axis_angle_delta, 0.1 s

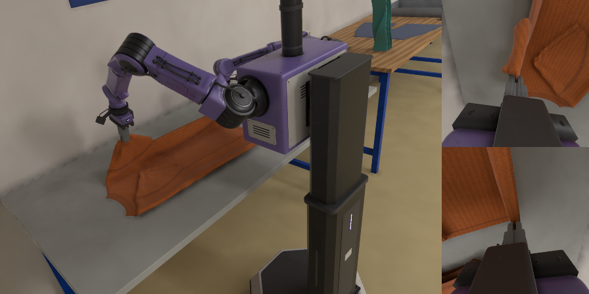R 593 -163 896, 26 0 -97, 97 -1 26, 5. L 600 347 965, 21 0 -98, -98 0 -21, 4. Base. Camera -564 836 1557, 67 -55 -50, -69 -71 -13

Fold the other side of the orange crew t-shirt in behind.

right position: -0.6 0.0 -0.1; rotation: -0.01 -1.00 0.00 1.0; gripper: 0.7
left position: -1.2 0.0 -0.2; rotation: -0.01 -1.00 0.01 0.7; gripper: 0.6
base: 0.0 0.0 0.0
